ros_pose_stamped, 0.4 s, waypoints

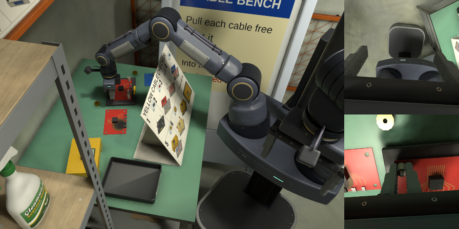R 260 -716 42, 0 0 -100, -69 -72 0, 13. L 437 90 510, 0 0 -100, 0 -100 0, 110. Base. Camera 828 98 987, -52 -42 -74, -66 75 4
right_pose: {position: {x: 0.2604, y: -0.7161, z: 0.0422}, orientation: {x: 0.927, y: -0.375, z: 0.001, w: 0.001}}
right_gripper: {position: 0.0127}
left_pose: {position: {x: 0.4367, y: 0.0903, z: 0.5101}, orientation: {x: -1.000, y: 0.000, z: 0.001, w: 0.001}}
left_gripper: {position: 0.1100}
base: {forward: 0.0000, left: 0.0000, turn_left: 0.000}

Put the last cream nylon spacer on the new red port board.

right_pose: {position: {x: 0.2603, y: -0.7162, z: 0.0423}, orientation: {x: 0.927, y: -0.375, z: 0.000, w: 0.001}}
right_gripper: {position: 0.0277}
left_pose: {position: {x: 0.4368, y: 0.0904, z: 0.5101}, orientation: {x: -1.000, y: 0.000, z: 0.001, w: 0.001}}
